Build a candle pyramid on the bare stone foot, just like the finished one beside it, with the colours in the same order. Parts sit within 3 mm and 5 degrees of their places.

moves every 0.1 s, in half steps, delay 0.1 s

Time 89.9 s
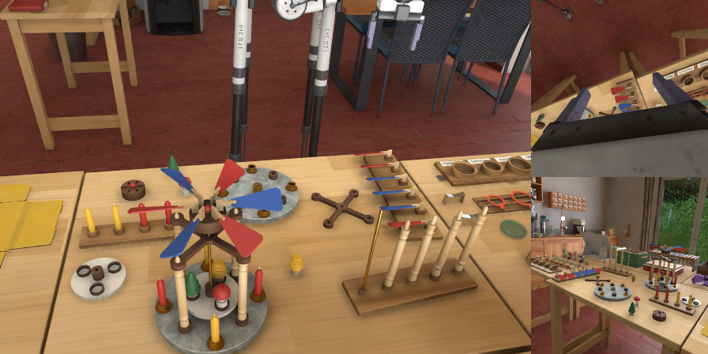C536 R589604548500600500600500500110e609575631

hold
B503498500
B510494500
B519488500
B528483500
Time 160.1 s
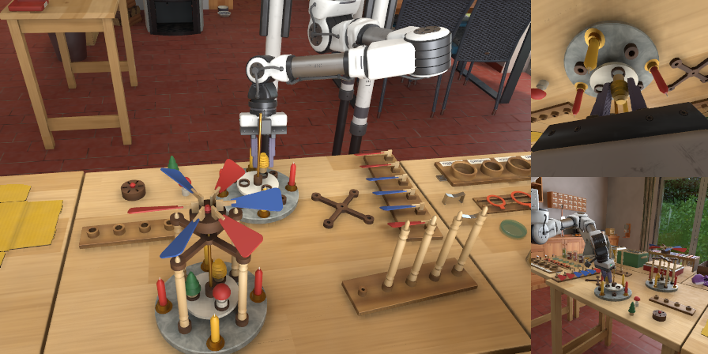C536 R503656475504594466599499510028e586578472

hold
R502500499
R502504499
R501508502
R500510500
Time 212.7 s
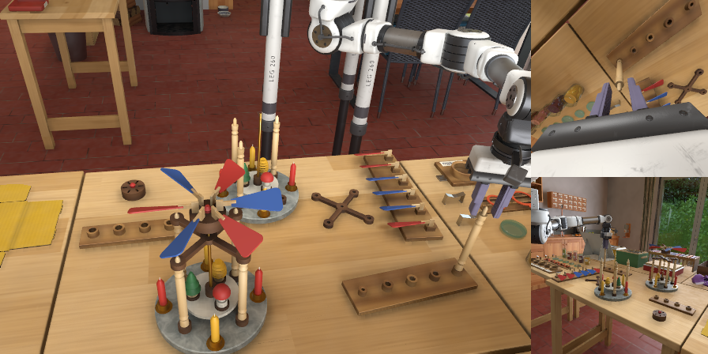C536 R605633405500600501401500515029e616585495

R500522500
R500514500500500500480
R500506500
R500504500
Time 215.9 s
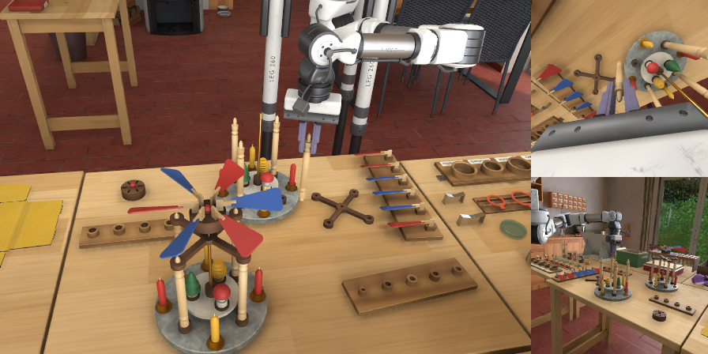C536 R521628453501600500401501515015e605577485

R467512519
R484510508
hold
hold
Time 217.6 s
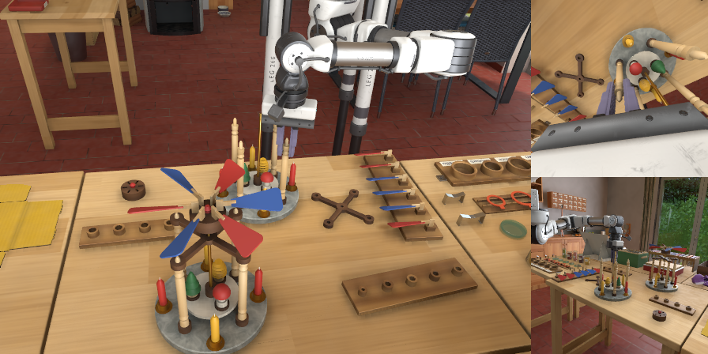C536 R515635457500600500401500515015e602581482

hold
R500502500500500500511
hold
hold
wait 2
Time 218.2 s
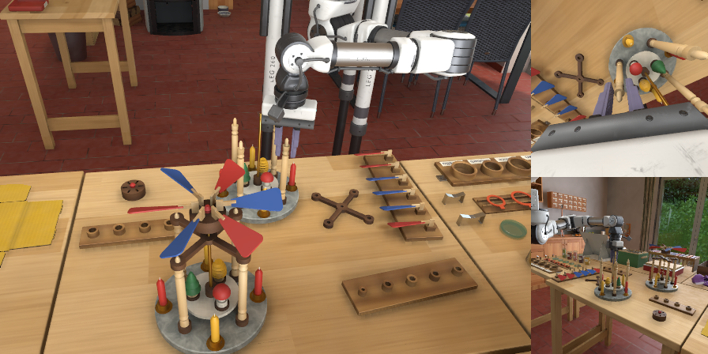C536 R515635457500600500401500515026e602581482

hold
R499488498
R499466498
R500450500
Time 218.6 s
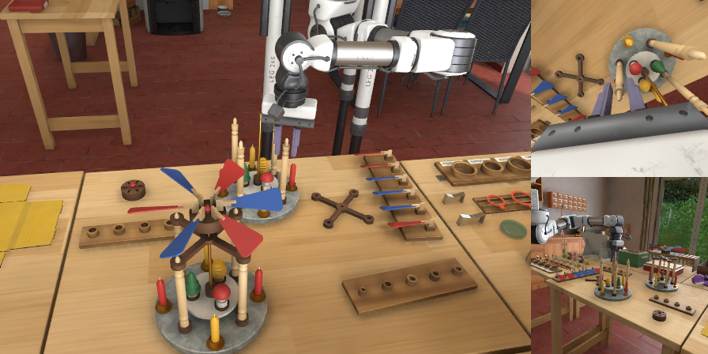C536 R515632457500600500401500515026e602579482

R501444502
R508448502
R522456501500498500500
R542468499500494500526
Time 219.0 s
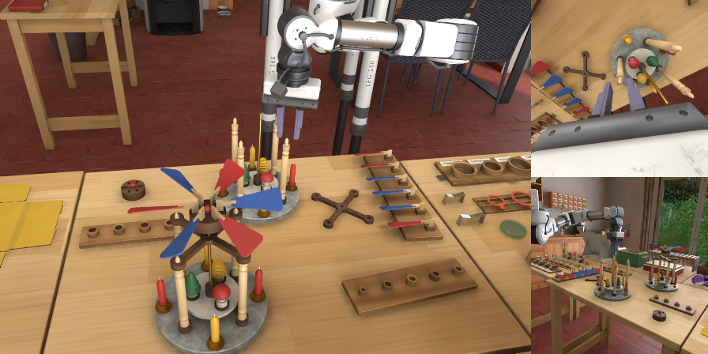C536 R517621457500600500401500514026e603574484

R567484501500492500500
R581510501500488500500
R582538503500486500500
R575560502500484500500e555544550
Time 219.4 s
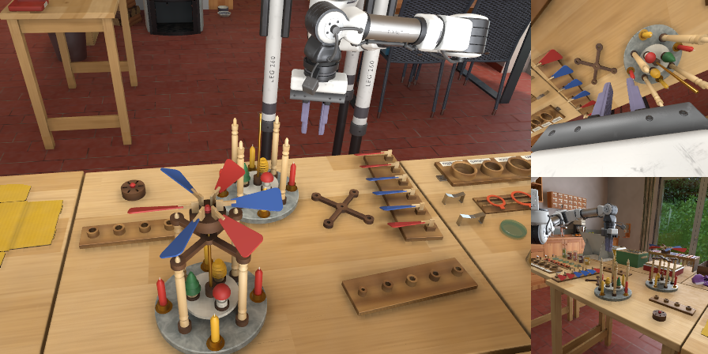C536 R533623457500600500400500506026e614576495

R567574501502482499500
R557582500502482499500
R549586500500482500500
R545588500500482500500
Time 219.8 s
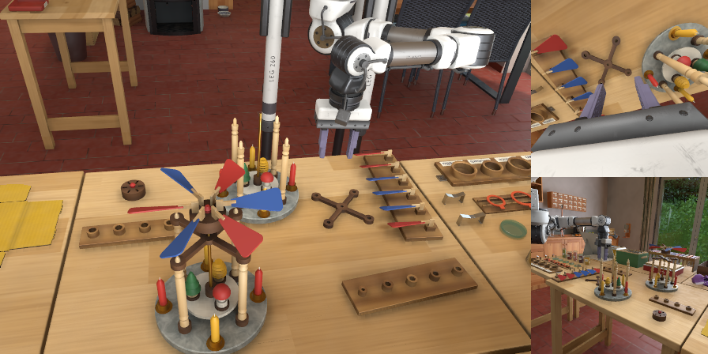C536 R545640457500600500400500492052e623586504

R539592502500484500500
R529590501499486498500
R519582500499490498500
R512566500500492500500e502538506
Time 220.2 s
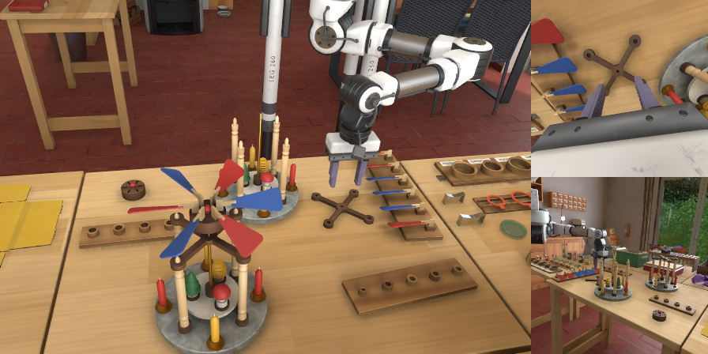C536 R552659458500600501402500482052e627595509

R504546500
R502526499
R500510500
hold
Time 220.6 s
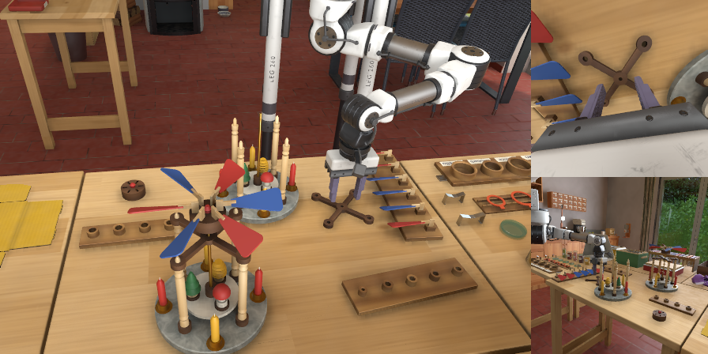C536 R553666457500600501402500480052e627600510

hold
R497512499
R497526499
R497532499
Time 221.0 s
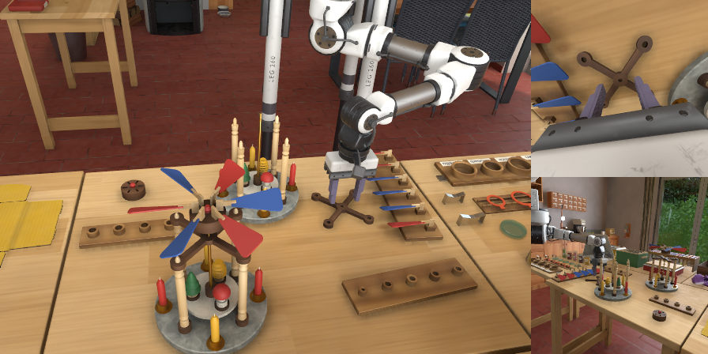C536 R552669457500600501402500480052e626601509

R499528498
R499520498
R500514500500500500475
R500508500
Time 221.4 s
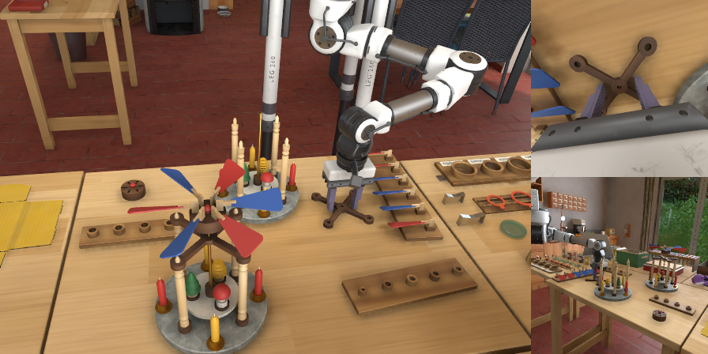C536 R552674457500600501402500480052e626603509

R500504500
hold
hold
hold
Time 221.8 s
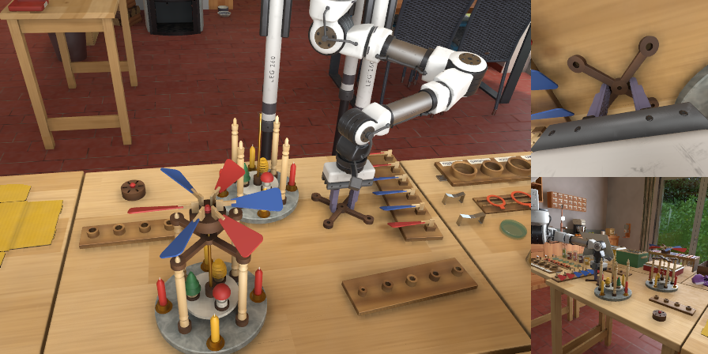C536 R552674457500600501402500480035e626604509

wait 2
R498478501
R497454502
R489432502
R481416503
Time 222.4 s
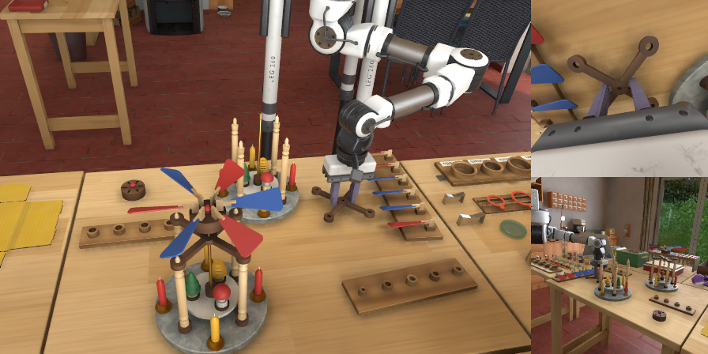C536 R551665458500600500402500480035e626599508

R473406505
R467404507e486458478
R460406508e480458472
R456410509e479458471
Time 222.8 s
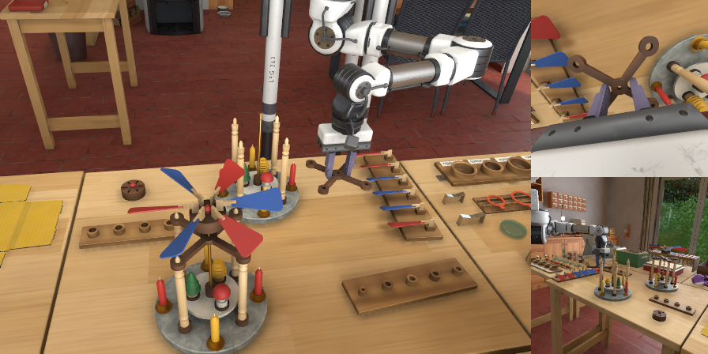C536 R544645459500600500402500480035e623589504

R453410508
R451412509
R447414510
R441420511
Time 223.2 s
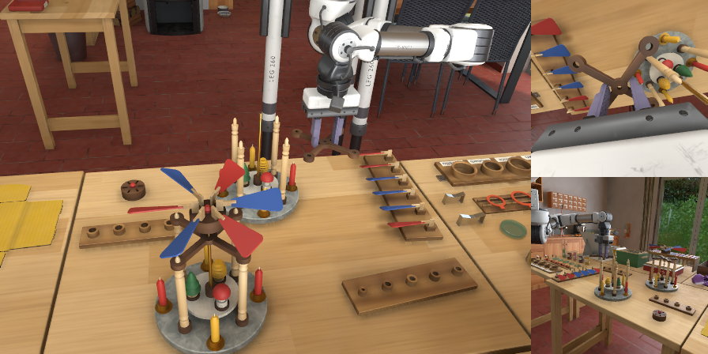C536 R534625461500600500402500480035e616578496

R433426514
R426436514500502500500
R417454514
R411474516
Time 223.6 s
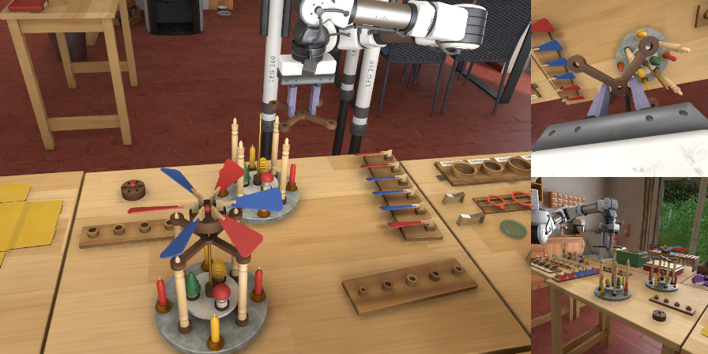C536 R518611464501600500402501481035e604567487

R412492515e431484454
R424504515
R449512509
R472514504499500503500
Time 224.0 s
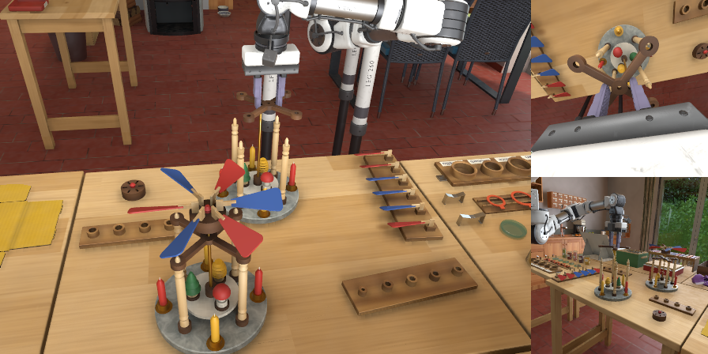C536 R502611467501600500402501481035e590564479

R488510503
hold
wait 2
R500502500
R499506498
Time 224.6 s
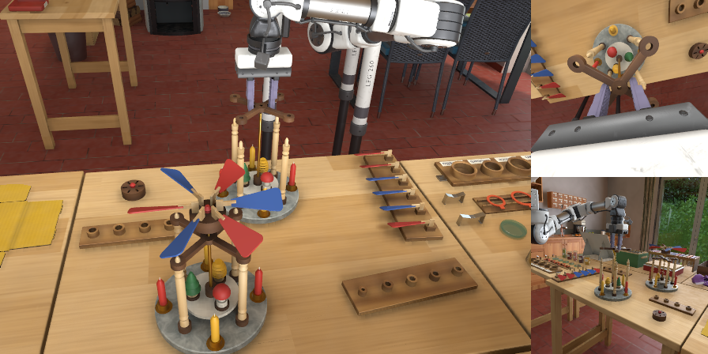C536 R500613467500600500402500481035e590565479

R499508498
R500510500
R500510500
R500510500
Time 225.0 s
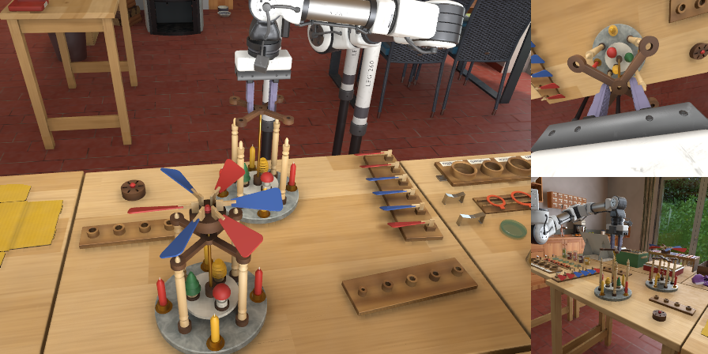C536 R500615467500600500402500481035e590566478

R500512500
R500512500
R502510499
R502510499
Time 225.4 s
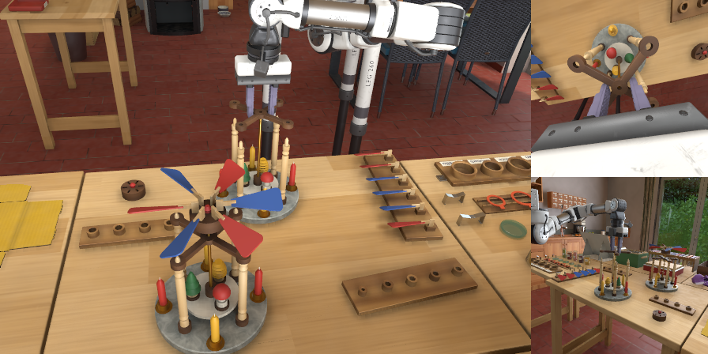C536 R500617467500600500402500481035e590567478

R500512500
R500512500
R500510500
R500510500
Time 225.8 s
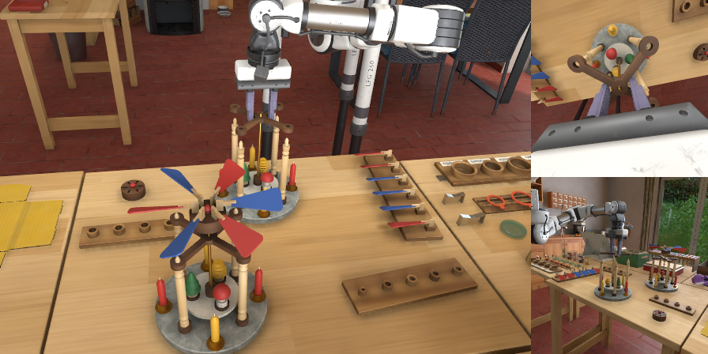C536 R500620467500600500402500481035e590568478

R500512500
R500512500
R500510500
R500510500
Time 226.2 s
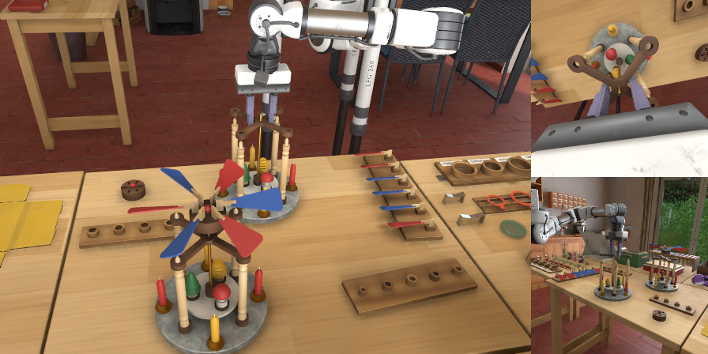C536 R500622467500600500402500481035e590569477

R500512500
R500512500
R500510500
R500510500
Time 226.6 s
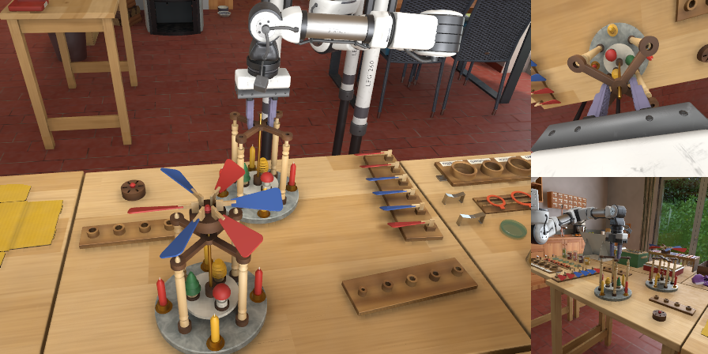C536 R500625467500600500402500481035e590570477

R500512500
R500512500
R500512500
R500510500
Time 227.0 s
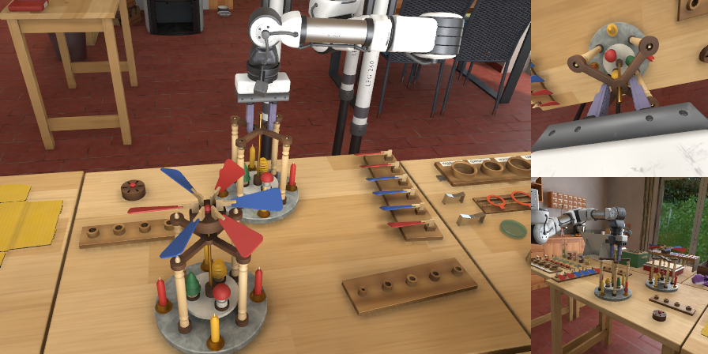C536 R500627467500600500402500481035e591571477

R500510500
R500508500
hold
hold
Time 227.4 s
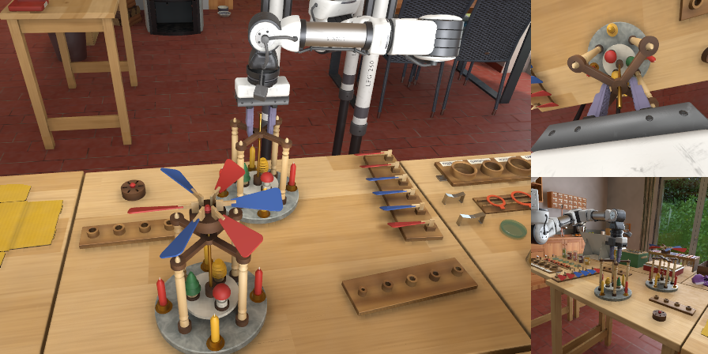C536 R500629467500600500402500481035e590571477

R500502500500500500511
hold
hold
hold
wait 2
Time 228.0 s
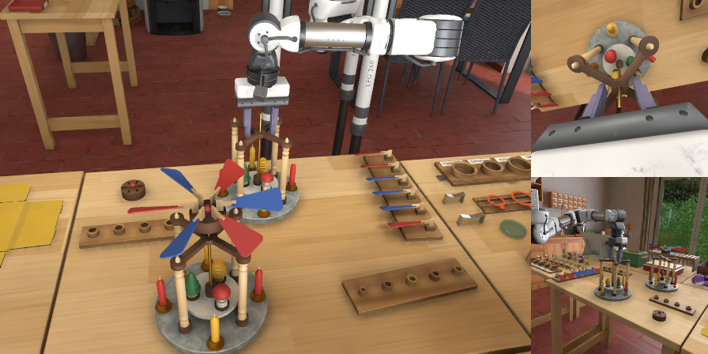C536 R500629467500600500402500481046e590571477

R500494500
R500480500
R500462500
R500448500
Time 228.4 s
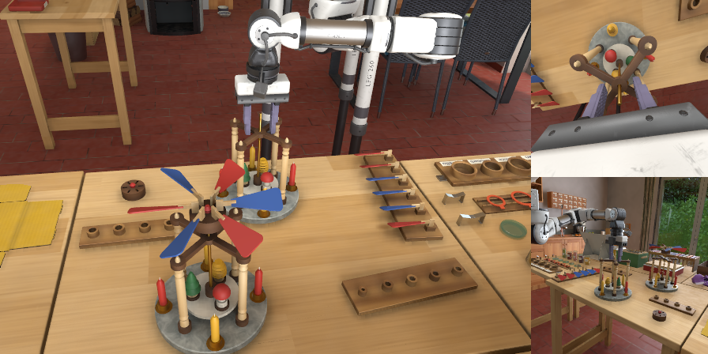C536 R500625467500600500402500481046e590569477

R500444500
R500452500e498486504
R500466500
R500484500
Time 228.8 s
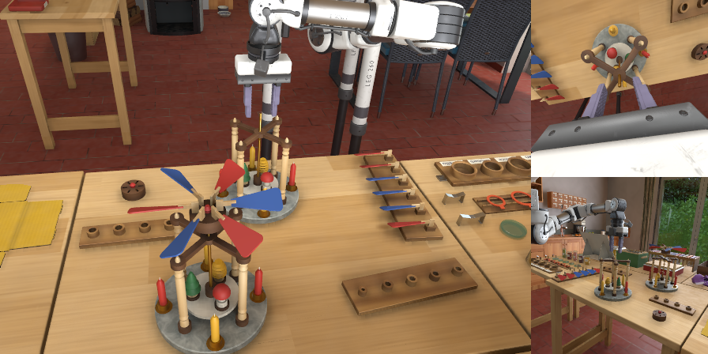C536 R500615467500600500402500481046e590566478

hold
hold
B498499500
B489496500
B475492500
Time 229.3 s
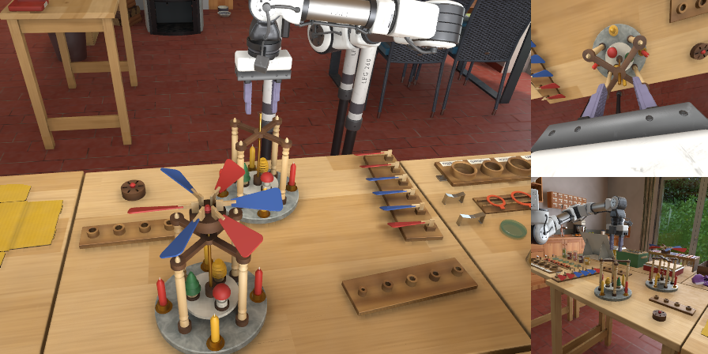C536 R500614467500600501402500481046e589565480

B461487499
B452484499
B448483499
B449483499
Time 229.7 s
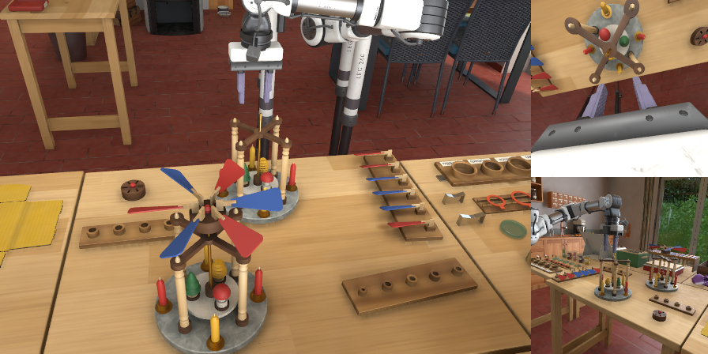C536 R494614485500600500402500481046e582565499

B456485499
B467489500
B482494500
hold
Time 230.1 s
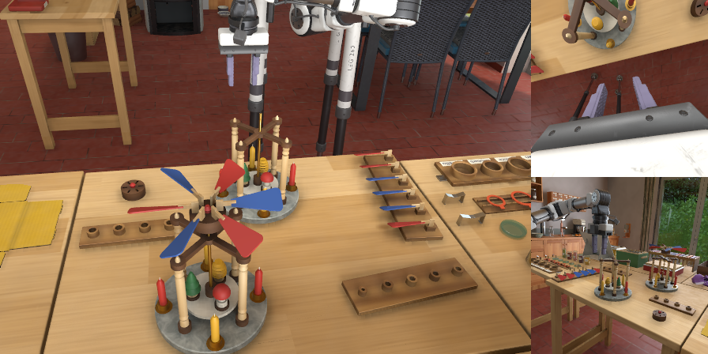C536 R488614503500600500402500481046e577565514

hold
hold
hold
hold
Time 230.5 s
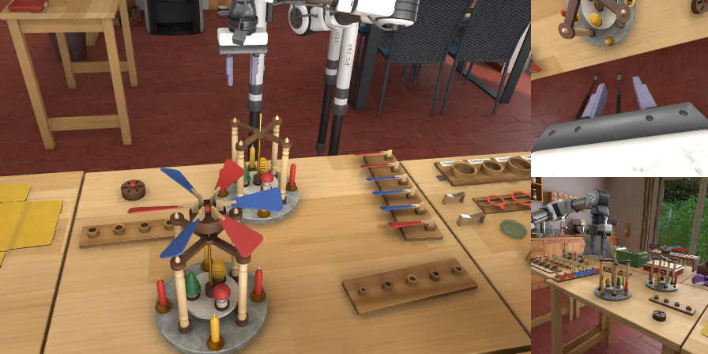C536 R488614503500600500402500481046e577565514

hold
hold
R482508490500500500528
R460518478
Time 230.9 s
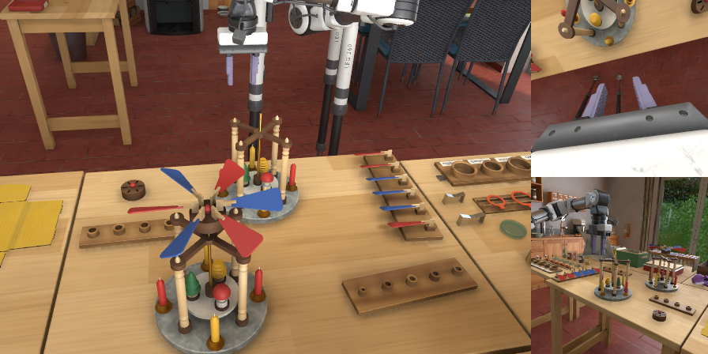C536 R487614503500600500402500481046e576565513

R439530463
R425536455
R418542452
R417546451
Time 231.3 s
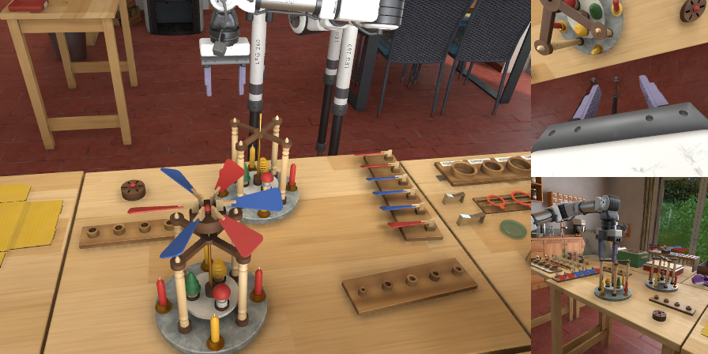C536 R473621495501600501402501481074e561568506

R417548451
R417550451
R417552451
R418554452
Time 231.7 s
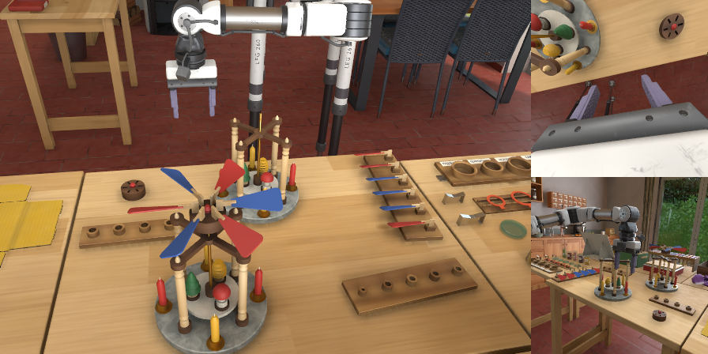C536 R455632484501600501402501481074e542574501

R418554452499500503500
R418556452
R421558453
R425560455
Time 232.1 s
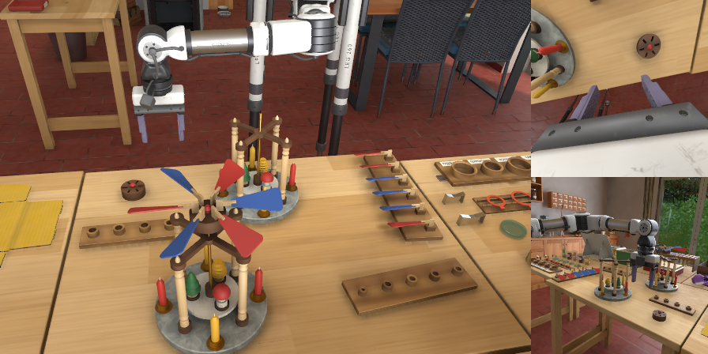C536 R438644474500600501402501481074e522583500

R432560460
R443556465
R462546477
R481536488
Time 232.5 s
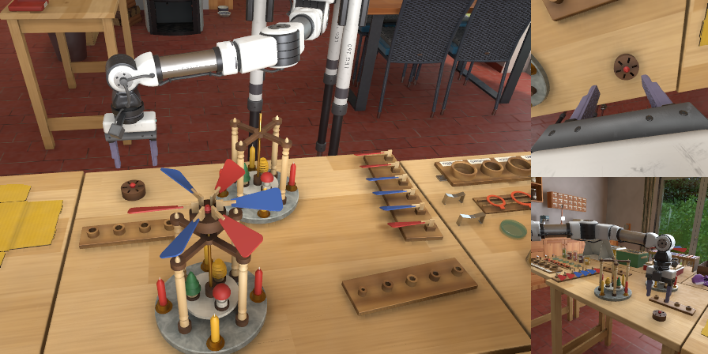C536 R424657466501600501402501481074e506591503

R494520494
R499506498
hold
hold
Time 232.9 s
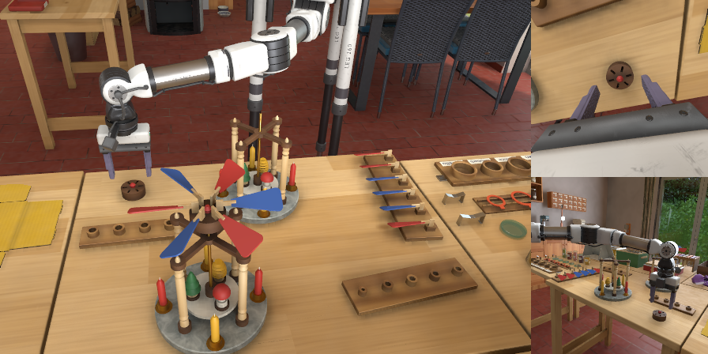C536 R423661465500600500402500482074e505592503

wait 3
R499500498
hold
R500500500
hold
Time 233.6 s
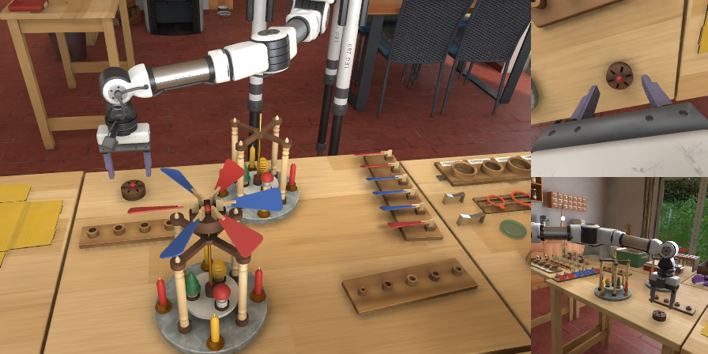C536 R423660465500600500402500482074e505592503

hold
R499516503
R499532503
R499542503499500498500
R499542503
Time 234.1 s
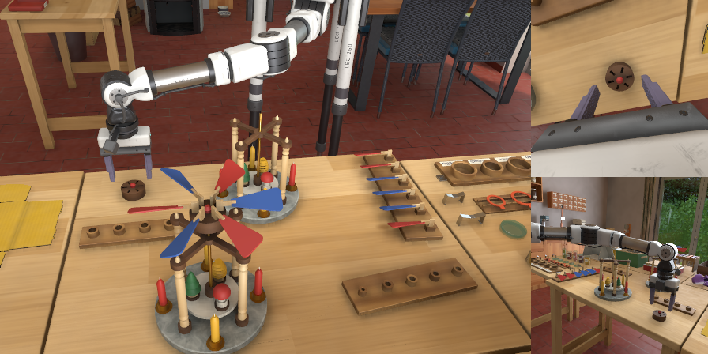C536 R423665465500600500402500482074e504595503

R499538503
R500532500
R500522500
R502512499500500500475
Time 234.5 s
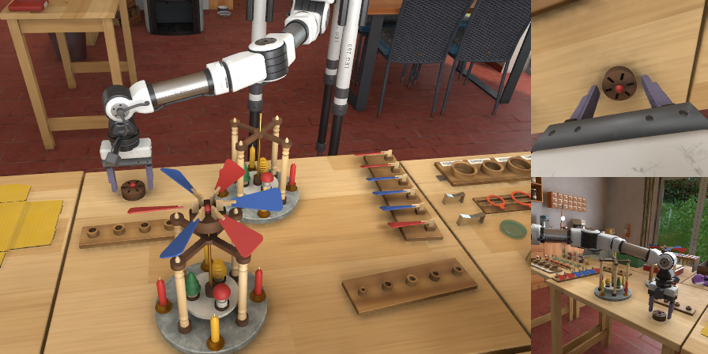C536 R423673466501600500402501482074e504599504

R502506499
R500504500
hold
R500502500
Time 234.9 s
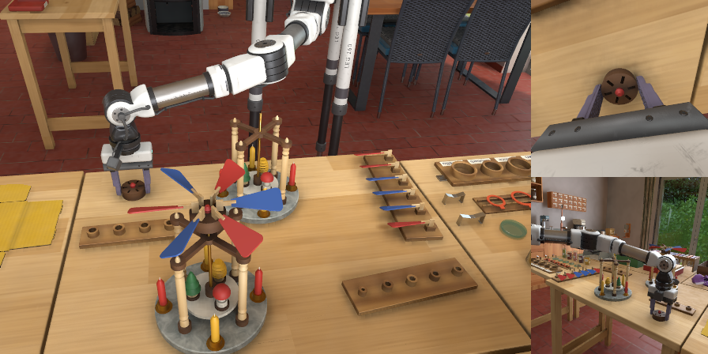C536 R423674466501600500402501482057e504599504

hold
hold
R500502500500500500490
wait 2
R504482500
R514460500
R535438499
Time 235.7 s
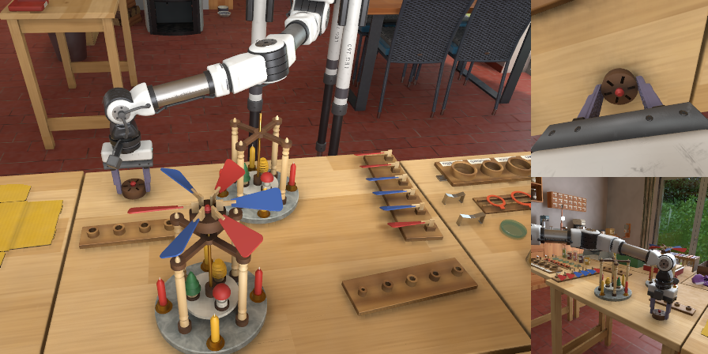C536 R424670466501600500402501482057e506597503

R553426502
R562422501500502500500
R568422502e574464486
R570424503502502499500e576462493
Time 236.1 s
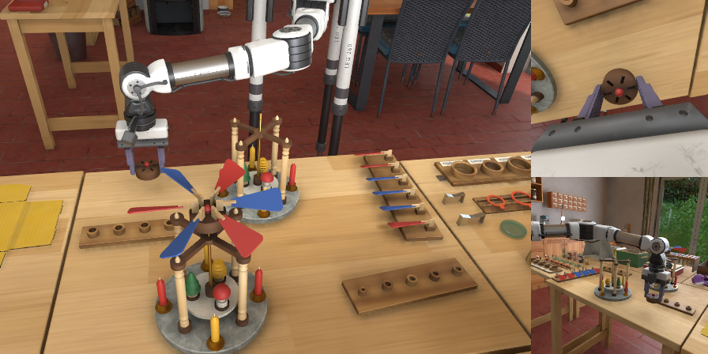C536 R437653466500600499402500482057e521588499

R572426502502502499500e572456497
R572426502502502499500e569458501
R572426502502502499500
R574428501502504499500
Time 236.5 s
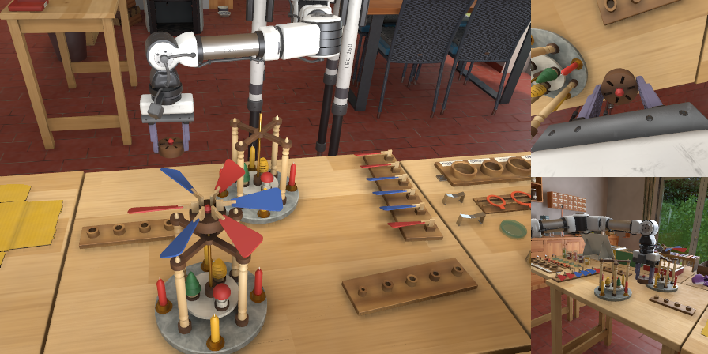C536 R453637466500600500401500484057e537578499

R574428501
R574428501500502500500
R577430501500502500500
R579434502
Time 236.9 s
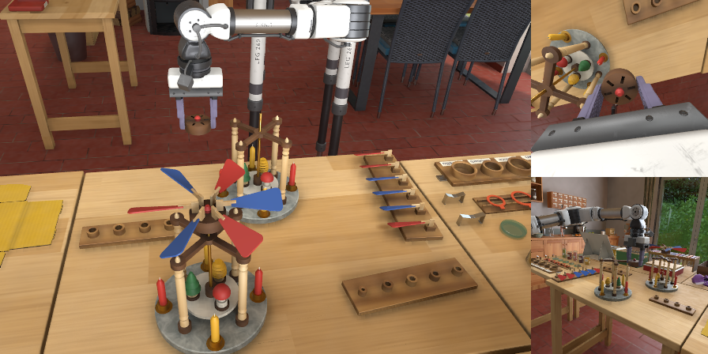C536 R469622466500600500401500486057e552570503

R583438500502502499500
R585448501
R588460501500502500500
R584482502
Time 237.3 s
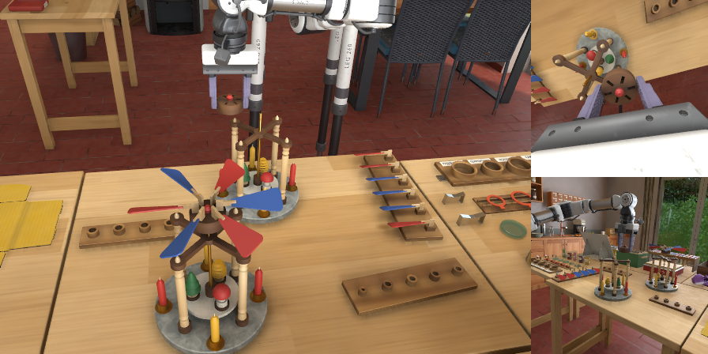C536 R488610466500600500401500487057e567565509

R575498502
R552510500
R529516501
R512512500
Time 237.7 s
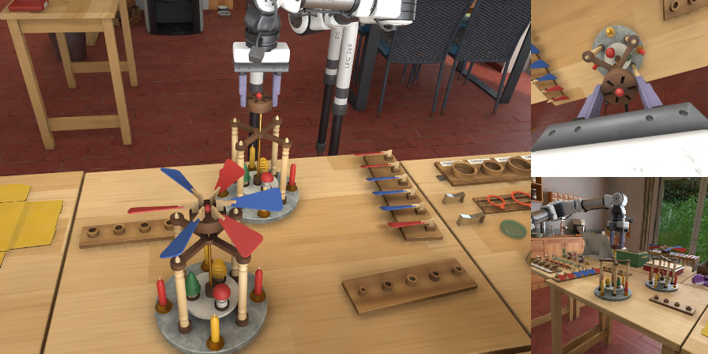C536 R500611467500600500401500487057e577566513

hold
R500500500
hold
R500502500
R500504500
R499506498
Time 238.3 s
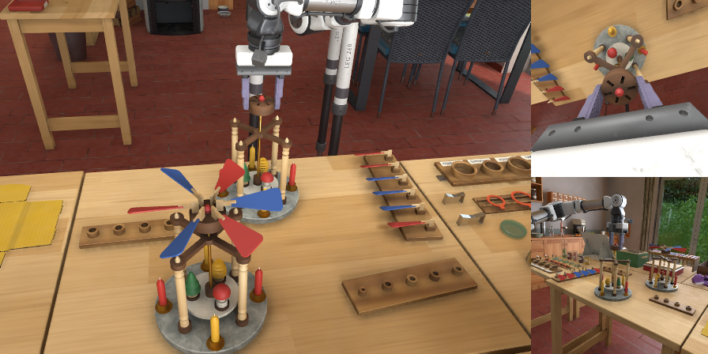C536 R500612467500600500401500487057e577566513

R499508498
R500508500
R500510500
R500510500
